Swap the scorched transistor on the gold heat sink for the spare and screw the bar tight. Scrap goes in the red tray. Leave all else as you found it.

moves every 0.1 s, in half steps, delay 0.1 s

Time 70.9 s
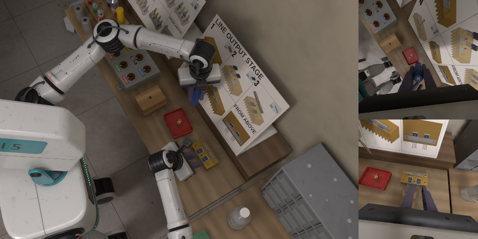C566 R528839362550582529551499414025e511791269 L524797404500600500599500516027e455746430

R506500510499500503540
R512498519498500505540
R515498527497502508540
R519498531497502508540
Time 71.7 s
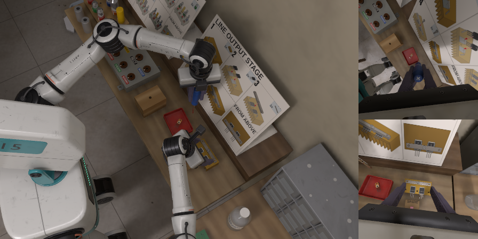C566 R536838371543587525550500413093e511789279 L524797404500600501599500516027e455746430

R528502517
R524502512
R514500508
hold
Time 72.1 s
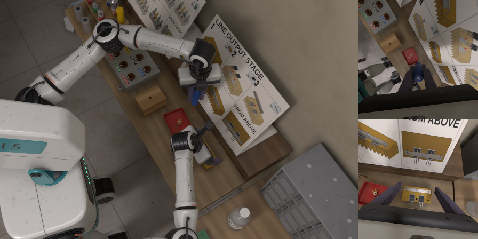C566 R541839375543587525550500413115e510788283 L524797404500600501599500516027e455746430

hold
hold
R500510500
R500518500500498500500
R500520500
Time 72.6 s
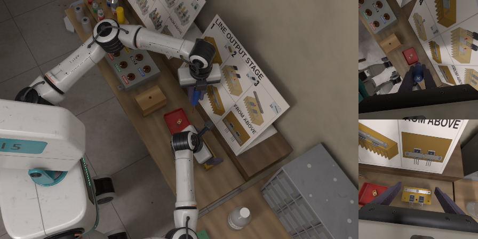C566 R542840375544587525550500413115e510788283 L524797404500600500599500516027e455746430

R499520498
R499518498
R500514500
R500508500
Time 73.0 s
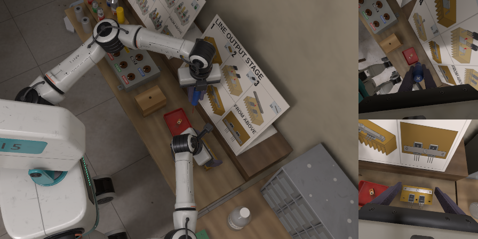C566 R541844374543587525551500414115e510790282 L524797404500600500599500516027e455746430

hold
hold
R500500500500500500484
hold
hold
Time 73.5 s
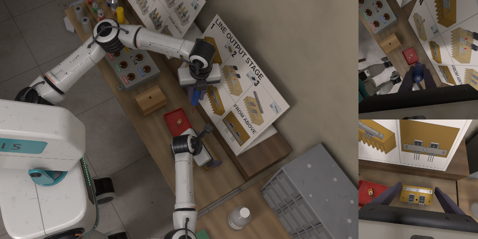C566 R541845374543587525550500414115e509791282 L524797404500600500599500516027e455746430

hold
hold
hold
R500498500500500500496
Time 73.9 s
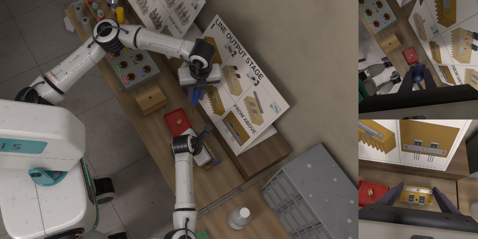C566 R542845374543587525550500414102e509791282 L524797404500600500599500516027e455746430

R500490500
R500480500
R495478498
R489480494
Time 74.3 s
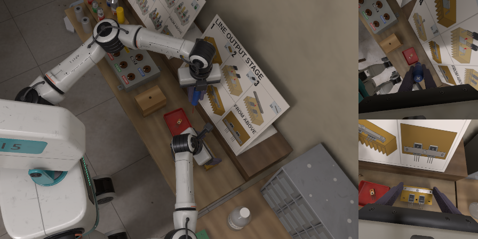C566 R541842374543586525551500414102e510790282 L524797404500600500599500516027e455746430

R480488488
R475496484
R475502484
R478502487
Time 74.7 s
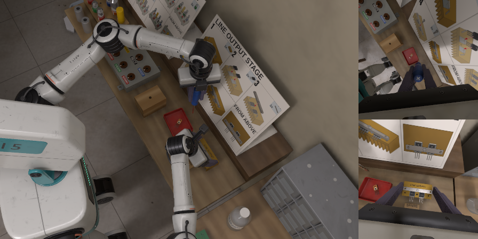C566 R537840372543586526550500414102e510789280 L524797404500600500599500516027e455746430

R486502492
hold
hold
hold
R501502502
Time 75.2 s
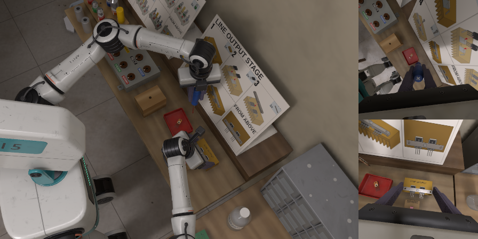C566 R535841370543587525550500414102e510790279 L524797404500600500599500516027e455746430

R501506502
R499510503500498500500
R498510501
R500510500
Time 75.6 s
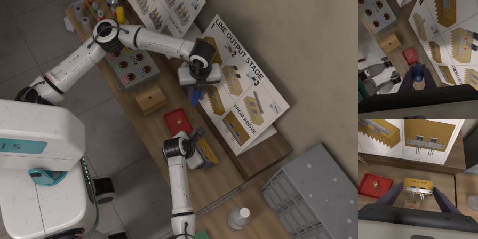C566 R535842371543587526551500414102e510790279 L524797404500600500599500516027e455746430

R500508500
R500504500
hold
hold
R500500500500500500527
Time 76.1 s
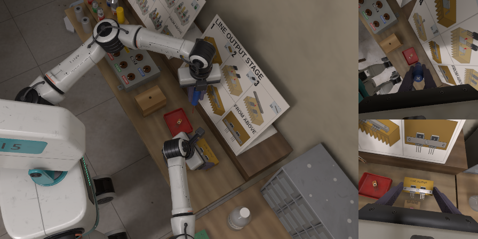C566 R535844371543587526551500414102e510791278 L524797404500600500599500516027e455746430

hold
hold
hold
hold
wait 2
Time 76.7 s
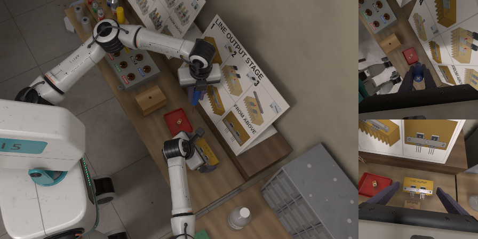C566 R535844371543587526551500414128e510791278 L524797404500600500599500516027e455746430

hold
R499504498502500495500
R497512497506500489500
R494518496511502483500 L502500493
R493520494513502478500 L507502478
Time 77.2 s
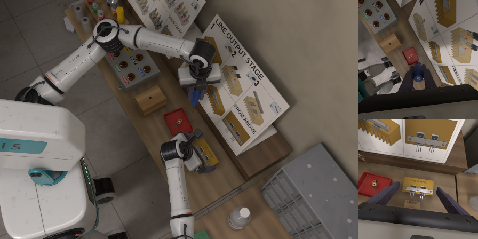C566 R534845370546584528551500414128e510792277 L524797404500600500599500516027e455746430

R490522495513500478500 L510506460
R492518495512500480500 L516510442
R494512496508500486500 L519512433
R497506499504500494500 L519512428
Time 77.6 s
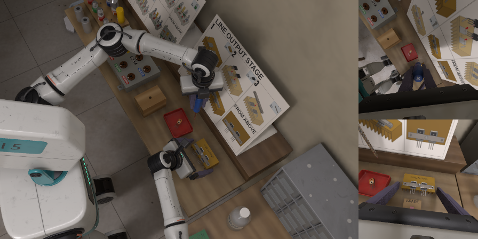C566 R532849369559573535550500414128e508799272 L526798396500600501599500516027e459746425

L519514428
L519516433
L517518440
L515520449
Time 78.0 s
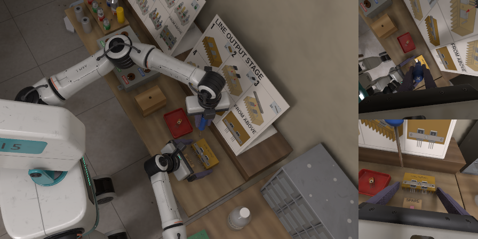C566 R532850369561570536550500414128e507800272 L530802381500600501599500516027e465747415

L510518460
L508516467
L506512476
L503506490
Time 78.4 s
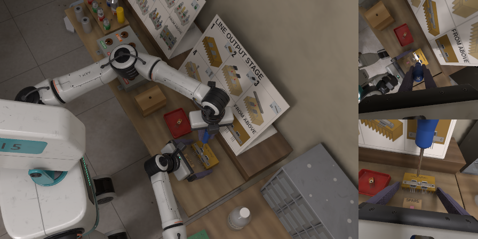C566 R532850369561571536550500414128e507800272 L533806371500600501599500516027e469749408

hold
hold
hold
hold
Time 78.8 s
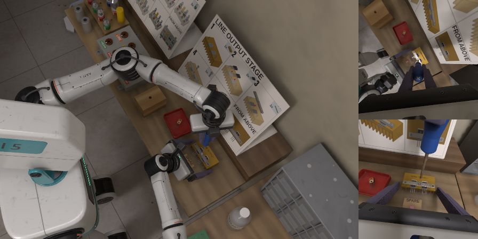C566 R532850369561571536550500414128e507800272 L533807370500600500599500516027e469749408

R500500500500500500460
R500500500500500500460
R500500500500500500460
hold
R500500500500500500460
R500500500500500500490
R500500500500500500490
R500500500500500500490
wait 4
L497508499500502500500
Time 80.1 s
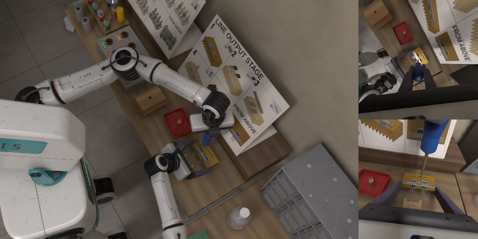C566 R532850369561571536550500414112e507800272 L533807370500600500599500516027e469749408

L495518498
L496520500
L500518500
L500516500
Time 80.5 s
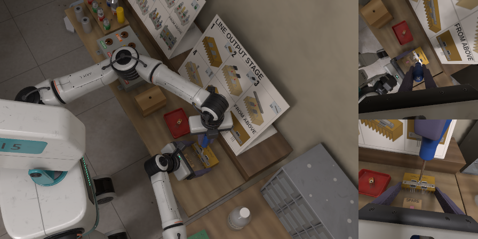C566 R532850369561571536550500414112e507800272 L532810369500600501599500515027e469750409

L500514500498506501500
L500508500500534500500
L499504498500568500500
L499504498500594500500
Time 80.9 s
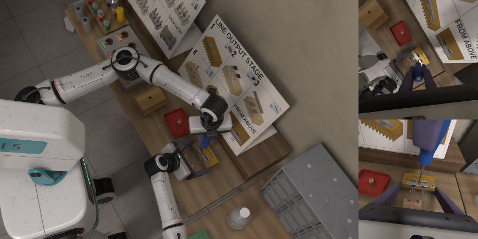C566 R532850369561571536550500414112e507800272 L533812369500600500600500505027e469752409

L500504500500610500500
L500504500498618501500
L500504500498620501500
L498504501500618500500
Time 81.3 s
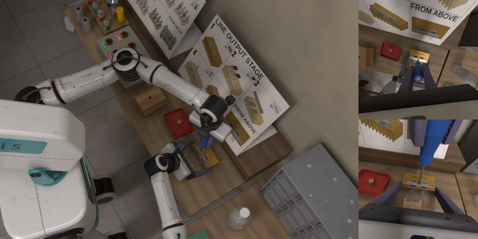C566 R532850369561571536550500414112e507800272 L533812369500600500573500432027e469753409

L497504499500618500500
L500504500500618500500
L500504500501620502500
L500504500501620502500
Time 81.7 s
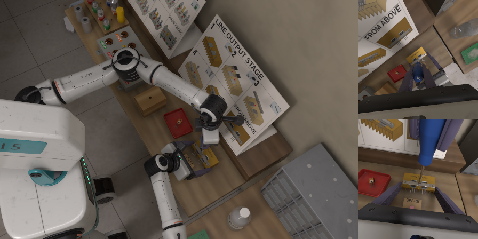C566 R532850369561571536550500414112e507800272 L532812370501600500493500400027e469754410

L500504500500618500500
L498504501498618501500
L500504500501618502500
L500504500501618502500
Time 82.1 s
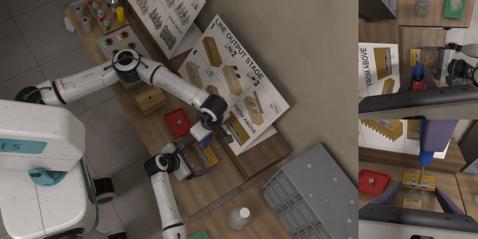C566 R532850369561571536550500414112e507800272 L532812370501600500418500443027e470756410

L500504500501620502500
L498504501500620500500
L500504500500618500500
L500504500501618502500
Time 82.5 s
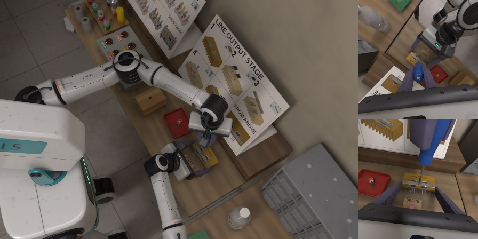C566 R532850369561571536550500414112e507800272 L533812370500600500404500529027e470756410

L500504500501618502500
L500504500500618500500
L500502500500610500500
L500496500500562500500
